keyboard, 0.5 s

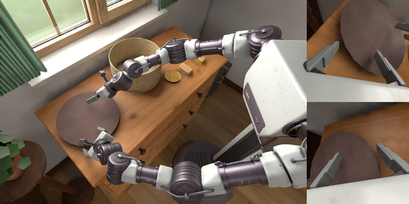R -268 802 555, -71 69 11, 40 27 88, 104. L -238 807 306, -52 70 49, 48 -23 84, 104. Camera 847, 5 84 55, 100 -6 0

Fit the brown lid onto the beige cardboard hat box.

R> a1 f4 s16 L> d1 f4 w15
